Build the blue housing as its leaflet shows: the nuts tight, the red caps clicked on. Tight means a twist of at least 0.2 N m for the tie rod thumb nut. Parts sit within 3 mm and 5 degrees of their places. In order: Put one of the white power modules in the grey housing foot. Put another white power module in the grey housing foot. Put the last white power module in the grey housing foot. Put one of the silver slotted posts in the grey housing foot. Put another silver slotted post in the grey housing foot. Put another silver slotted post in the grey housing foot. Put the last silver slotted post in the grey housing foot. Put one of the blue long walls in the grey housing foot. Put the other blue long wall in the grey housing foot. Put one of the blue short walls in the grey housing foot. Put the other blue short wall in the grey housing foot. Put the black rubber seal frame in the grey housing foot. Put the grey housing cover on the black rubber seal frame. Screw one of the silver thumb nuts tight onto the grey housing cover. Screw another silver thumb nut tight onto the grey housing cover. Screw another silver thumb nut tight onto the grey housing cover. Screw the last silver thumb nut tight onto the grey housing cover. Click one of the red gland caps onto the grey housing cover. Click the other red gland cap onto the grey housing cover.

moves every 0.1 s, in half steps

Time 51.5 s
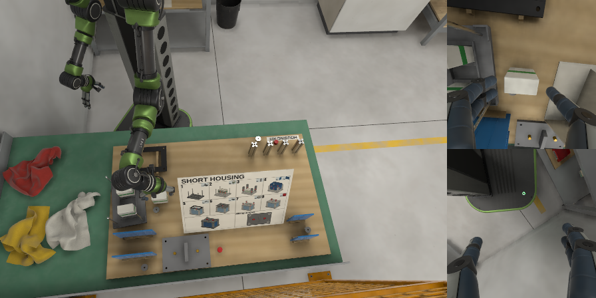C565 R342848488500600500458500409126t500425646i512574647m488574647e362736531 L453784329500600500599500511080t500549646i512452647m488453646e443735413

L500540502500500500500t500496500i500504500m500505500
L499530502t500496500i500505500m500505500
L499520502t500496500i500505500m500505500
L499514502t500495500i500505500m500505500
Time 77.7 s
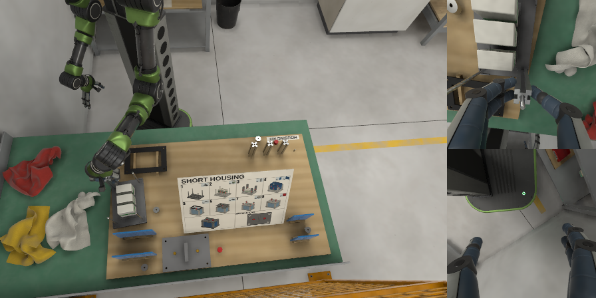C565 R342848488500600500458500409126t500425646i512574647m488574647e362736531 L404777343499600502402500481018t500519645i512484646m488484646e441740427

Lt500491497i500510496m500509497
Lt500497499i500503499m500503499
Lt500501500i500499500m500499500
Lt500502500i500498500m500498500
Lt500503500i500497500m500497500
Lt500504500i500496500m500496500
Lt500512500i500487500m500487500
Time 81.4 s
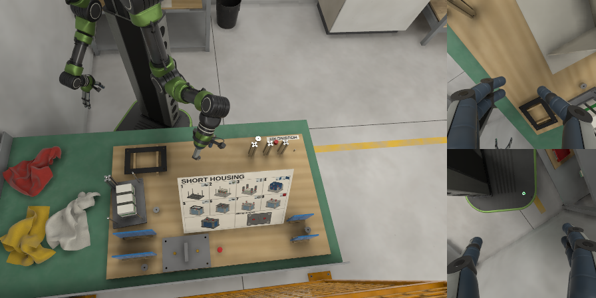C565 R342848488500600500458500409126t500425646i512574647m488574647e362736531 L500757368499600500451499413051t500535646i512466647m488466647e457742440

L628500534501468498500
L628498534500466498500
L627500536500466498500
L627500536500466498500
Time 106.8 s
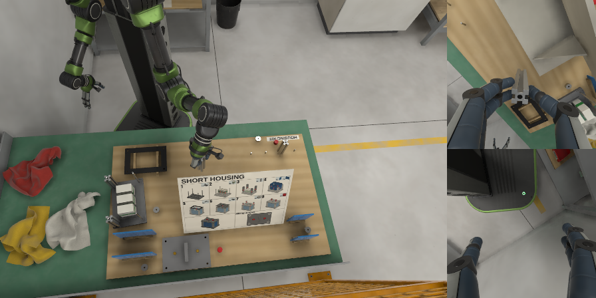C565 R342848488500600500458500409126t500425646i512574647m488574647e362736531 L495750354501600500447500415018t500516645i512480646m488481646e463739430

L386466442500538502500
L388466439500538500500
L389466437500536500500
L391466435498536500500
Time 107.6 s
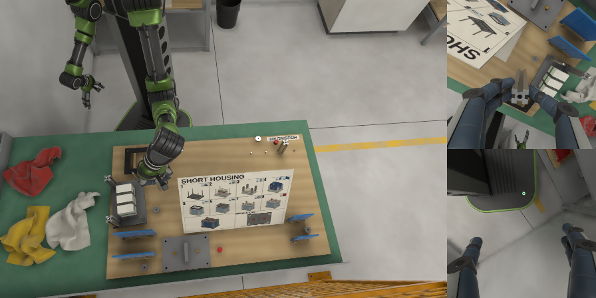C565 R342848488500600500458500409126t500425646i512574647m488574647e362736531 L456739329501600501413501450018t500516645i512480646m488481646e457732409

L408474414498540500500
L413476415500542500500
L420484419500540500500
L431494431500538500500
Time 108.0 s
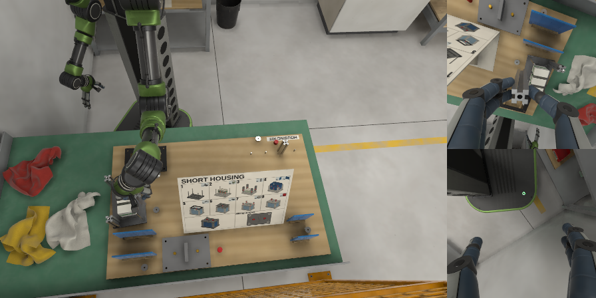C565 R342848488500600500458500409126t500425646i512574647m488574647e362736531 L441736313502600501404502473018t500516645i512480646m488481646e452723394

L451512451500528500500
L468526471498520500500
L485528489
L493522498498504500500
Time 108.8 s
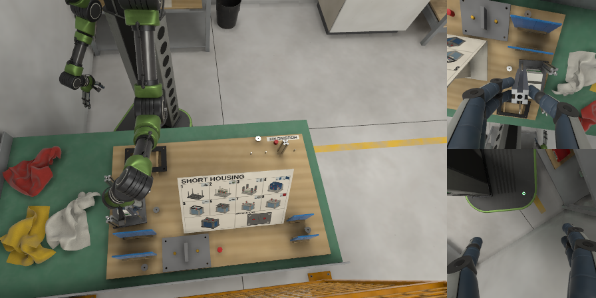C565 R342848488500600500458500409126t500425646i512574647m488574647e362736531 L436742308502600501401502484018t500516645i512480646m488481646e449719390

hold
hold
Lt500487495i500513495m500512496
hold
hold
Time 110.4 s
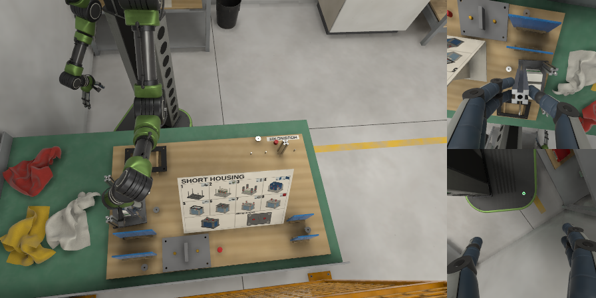C565 R342848488500600500458500409126t500425646i512574647m488574647e362736531 L435743308502600501401502486018t500516645i512481646m488481646e449719390

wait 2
L501500504
L501502504
L501506504
hold
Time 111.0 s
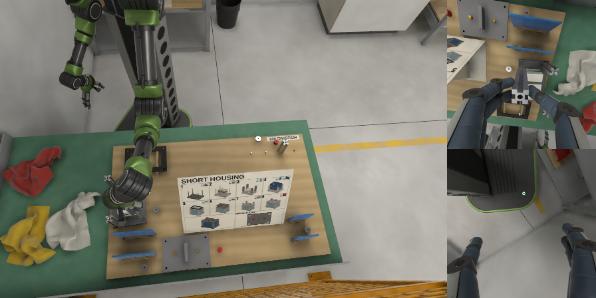C565 R342848488500600500458500409126t500425646i512574647m488574647e362736531 L436744308502600501401502486018t500516645i512481646m488481646e449720390

L499504502
L499504502
L499504502
L500504502
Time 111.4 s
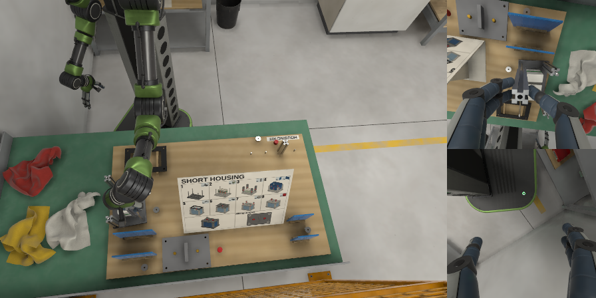C565 R342848488500600500458500409126t500425646i512574647m488574647e362736531 L435745308502600501401502486018t500516645i512481646m488481646e449720390

L500504502
L500504502
L499504504
L499504504
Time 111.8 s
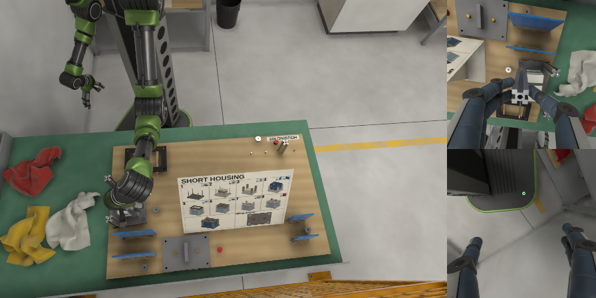C565 R342848488500600500458500409126t500425646i512574647m488574647e362736531 L436746308502600501401502486018t500516645i512481646m488481646e449720391

hold
hold
hold
L500512502
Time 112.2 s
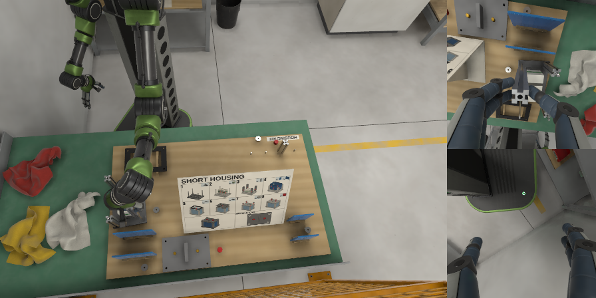C565 R342848488500600500458500409126t500425646i512574647m488574647e362736531 L436747308502600501401502486018t500516645i512481646m488481646e449721391

L500530502
L499562502
L499586502500500502500
L499604504503500503500
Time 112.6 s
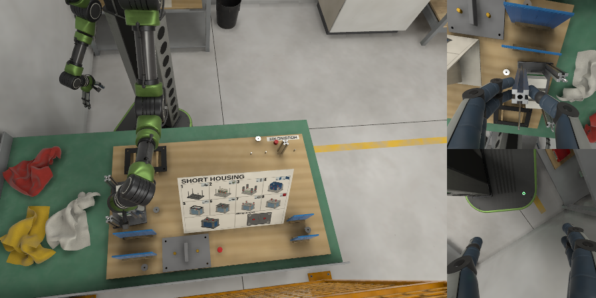C565 R342848488500600500458500409126t500425646i512574647m488574647e362736531 L435758308501600502401501486018t500516645i512481646m488481646e449722393

L499604504503500505500
L499588504
L499564504
L499540504
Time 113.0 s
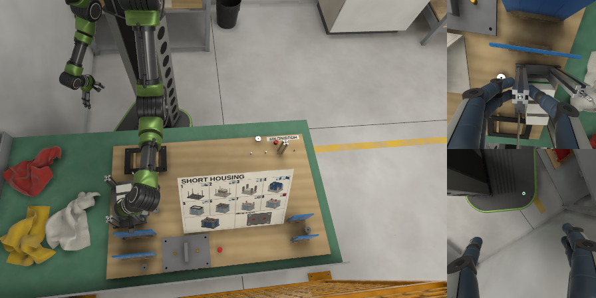C565 R342848488500600500458500409126t500425646i512574647m488574647e362736531 L436773308499600503401500486018t500516645i512481646m488481646e450724395

L499522504
L499512504
L499506504
L499504502497500495500
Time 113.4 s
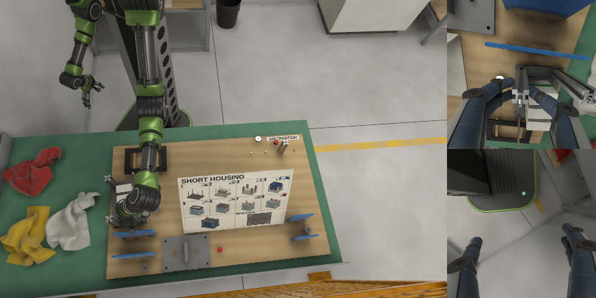C565 R342848488500600500458500409126t500425646i512574647m488574647e362736531 L436776308499600503401500486018t500516645i512481646m488481646e450724395

L500500502494500491500
L500498502494500491500
L500498502
hold
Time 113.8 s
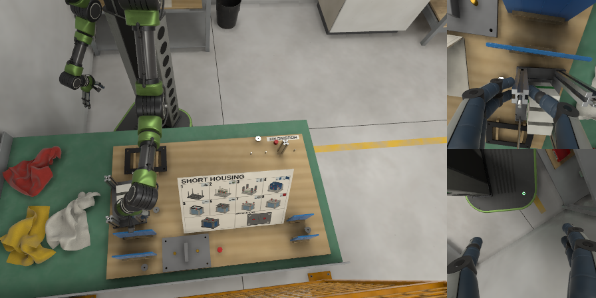C565 R342848488500600500458500409126t500425646i512574647m488574647e362736531 L436776308504600500401503486018t500516645i512481646m488481646e449725397

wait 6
L502498501t500494498i500507498m500506498
Lt500499500i500501500m500501500
Lt500501500i500498500m500498500
Lt500502500i500497500m500497500
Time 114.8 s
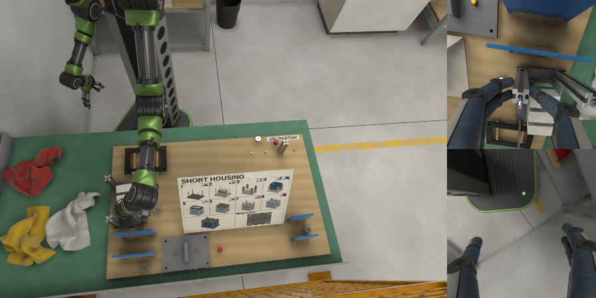C565 R342848488500600500458500409126t500425646i512574647m488574647e362736531 L436776308504600500401503485022t500518646i512479646m488480646e449725397

Lt500503500i500496500m500496500
Lt500510500i500492500m500492500
Lt500518499i500487500m500487500
L499498502t500514500i500490500
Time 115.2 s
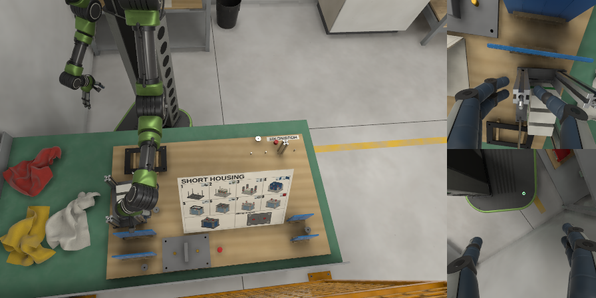C565 R342848488500600500458500409126t500425646i512574647m488574647e362736531 L436776308504600500401504485044t500531645i512470647m488470647e449725397

Lt500507500
hold
hold
hold
L500478502
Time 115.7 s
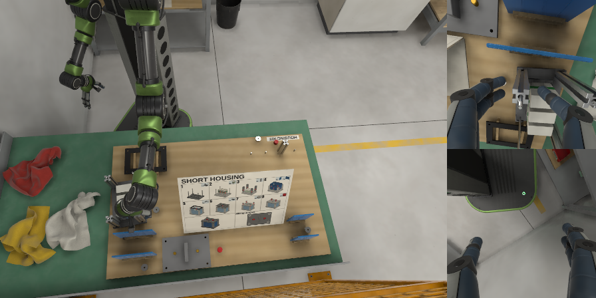C565 R342848488500600500458500409126t500425646i512574647m488574647e362736531 L436776308504600500401504485052t500535646i512466647m488466646e449725397

L500444502
L507412511498496500500
L516398525498492500500
L535408551498482500500
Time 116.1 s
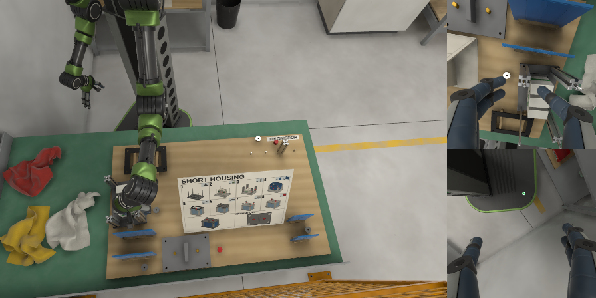C565 R342848488500600500458500409126t500425646i512574647m488574647e362736531 L438762310503600499402503483052t500535646i512466647m488466646e449725397

L556432575500472502500
L573456595500464502500
L583474603500460502500
L590482603500460502500
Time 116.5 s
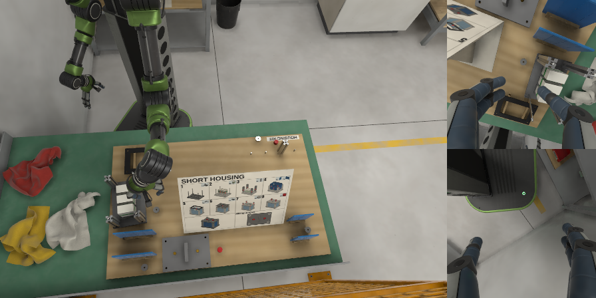C565 R342848488500600500458500409126t500425646i512574647m488574647e362736531 L450755325502600499407502463052t500535646i512466647m488466646e453732408

L595486598500460502500
L602488588500462502500
L608490578500464500500
L614494570500466500500
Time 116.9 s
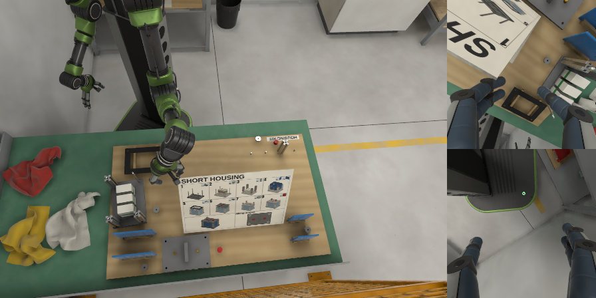C565 R342848488500600500458500409126t500425646i512574647m488574647e362736531 L468753339501600498418500443052t500535646i512466647m488466646e457738421

L617496565500468500500
L620500561502468501500
L622500558502468501500
L623502556502468501500
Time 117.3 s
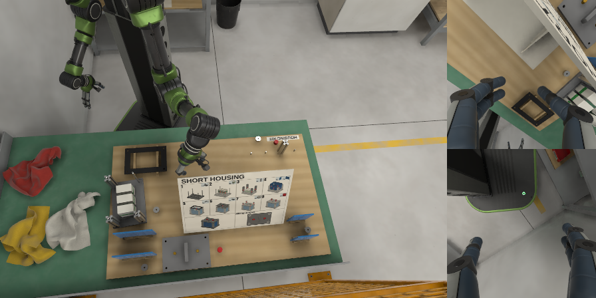C565 R342848488500600500458500409126t500425646i512574647m488574647e362736531 L489753350500600499431499428052t500535646i512466647m488466646e461739427

L625504553502468500500
L624504551502468500500
L624504551501468498500
L624502551500468498500
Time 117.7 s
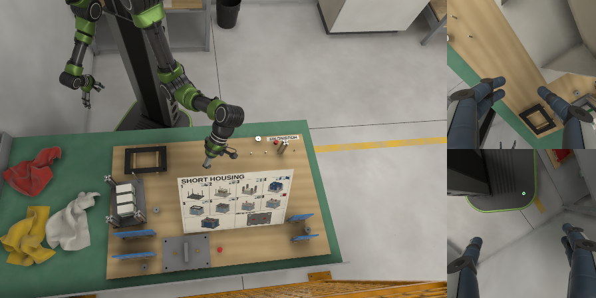C565 R342848488500600500458500409126t500425646i512574647m488574647e362736531 L510754358500600500446500416052t500535646i512466647m488466646e467738429

L624504551500468498500
L624502551500468500500
L624504551502468500500
L626502549501468498500
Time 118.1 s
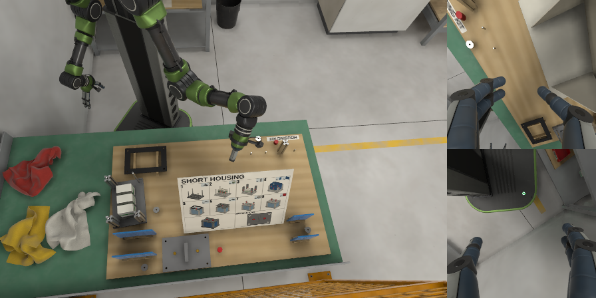C565 R342848488500600500458500409126t500425646i512574647m488574647e362736531 L532755367499600500463500407052t500535646i512466647m488466646e476736430

L624504549501468498500
L624504549500466498500
L624504549500466498500
L624504549500468498500
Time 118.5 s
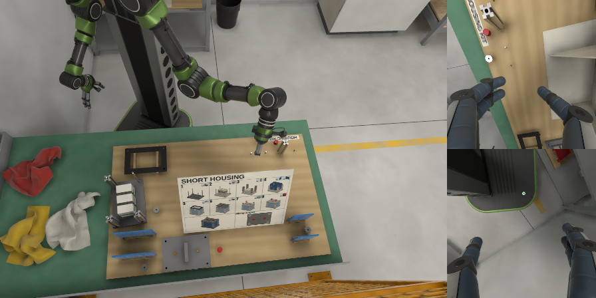C565 R342848488500600500458500409126t500425646i512574647m488574647e362736531 L554756375499600500482500402052t500535646i512466647m488466646e486732431

L622504552500468498500
L622506550500468498500
L622510550500468498500
L612518544500470498500
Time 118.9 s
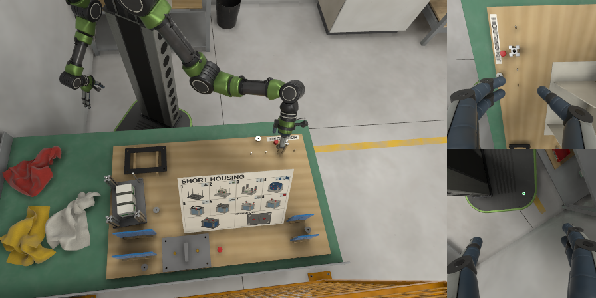C565 R342848488500600500458500409126t500425646i512574647m488574647e362736531 L576758383499600500501500400052t500535646i512466647m488466646e497726432

L598530539501474498500
L571542530501482498500
L537550517500490498500
L512546505500496498500
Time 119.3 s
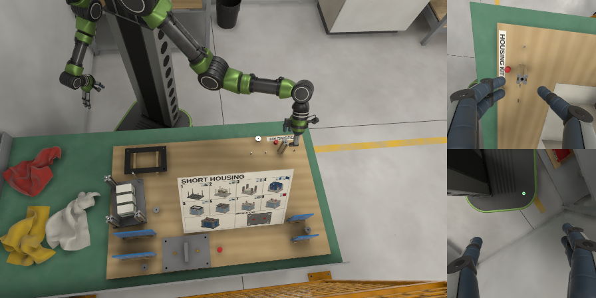C565 R342848488500600500458500409126t500425646i512574647m488574647e362736531 L588765388499600500512500401052t500535646i512466647m488466646e505721433

L498536500
L496520499
hold
hold
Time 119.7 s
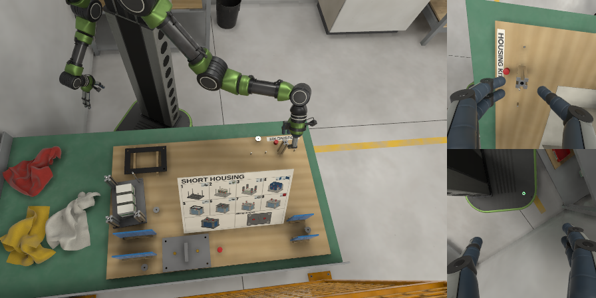C565 R342848488500600500458500409126t500425646i512574647m488574647e362736531 L587769388500600500512500401052t500535646i512466647m488466646e504722433

hold
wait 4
L496498499
hold
hold
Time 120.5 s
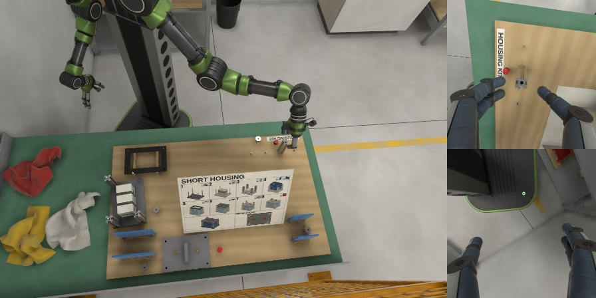C565 R342848488500600500458500409126t500425646i512574647m488574647e362736531 L587769388500600500512500401052t500535646i512466647m488466646e504722433

hold
L498512500t500496500i500504500m500504500
L498526500500502500500t500495500i500505500m500505500
L496540501t500495500i500505500
L498544500t500495500i500505500m500505500
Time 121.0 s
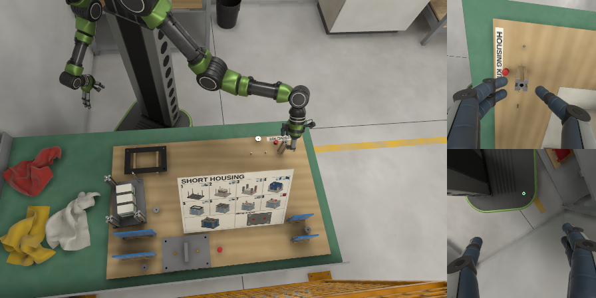C565 R342848488500600500458500409126t500425646i512574647m488574647e362736531 L587773388500600500511500401044t500531646i512470647m488470646e504722433

L499540502t500495500i500505500m500505500
L499532502t500495500i500505500m500505500
L499520502t500495500i500505500m500505500
L498512500t500495500i500505500m500505500
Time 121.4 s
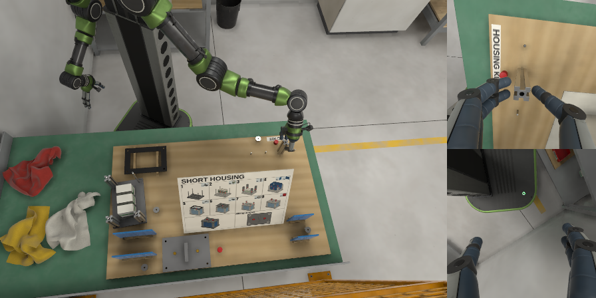C565 R342848488500600500458500409126t500425646i512574647m488574647e362736531 L587779388500600500511500401032t500525646i512476647m488475646e503722433

L498506500t500495500i500505500m500505500
Lt500495500i500505500m500505500
Lt500495500i500505500m500505500
Lt500495500i500505500m500505500
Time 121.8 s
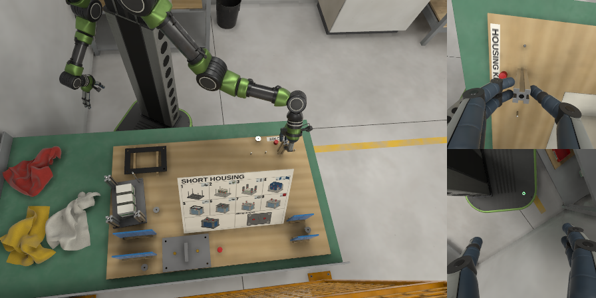C565 R342848488500600500458500409126t500425646i512574647m488574647e362736531 L587780388500600500511500401022t500520646i512481647m488480646e503722433

Lt500499500i500501500m500501500
Lt500494497i500504498m500504498
Lt500488495i500508497m500508497
Lt500484493i500512496m500511496
hold
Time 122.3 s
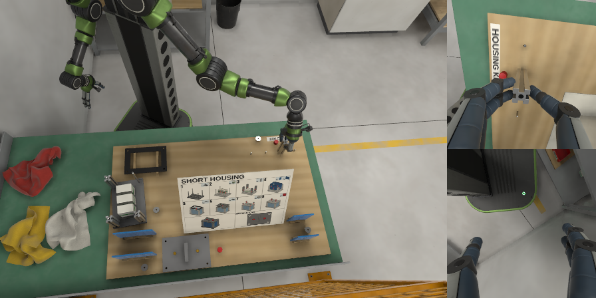C565 R342848488500600500458500409126t500425646i512574647m488574647e362736531 L587780388500600500511500401018t500517645i512482646m488482646e503722433

L498492500i500512496m500511496
L496462501t500487495
L489430499
L458420490
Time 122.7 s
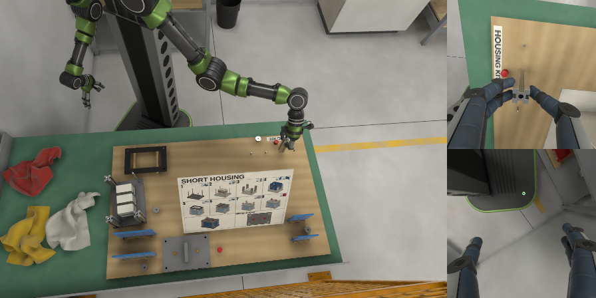C565 R342848488500600500458500409126t500425646i512574647m488574647e362736531 L587775388500600500511500401018t500517645i512482646m488482646e503722433

L419428481
L386450473
L373464470
L369476469
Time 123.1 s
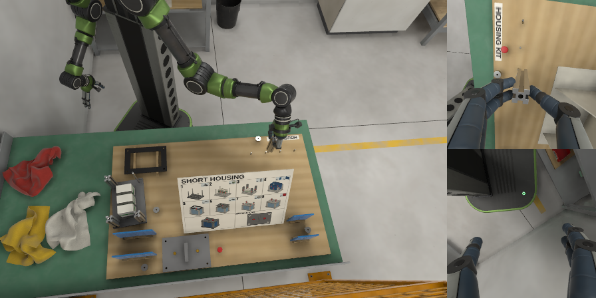C565 R342848488500600500458500409126t500425646i512574647m488574647e362736531 L568764383501600500511500401018t500517645i512482646m488482646e491730434

L369482469
L369484469
L369484469
L369484469
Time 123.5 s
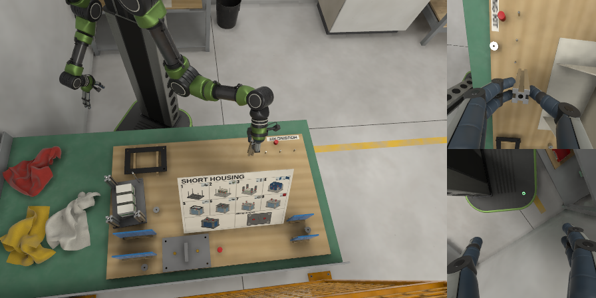C565 R342848488500600500458500409126t500425646i512574647m488574647e362736531 L546762377501600500511500401018t500517645i512482646m488482646e476737436

L369484469
L370484468
L373484470
L382486474
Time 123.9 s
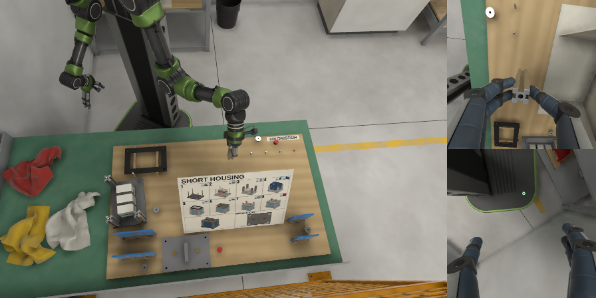C565 R342848488500600500458500409126t500425646i512574647m488574647e362736531 L523759372500600500511500401018t500517645i512482646m488482646e464741439

L395488477
L413490481
L432492484
L456494490
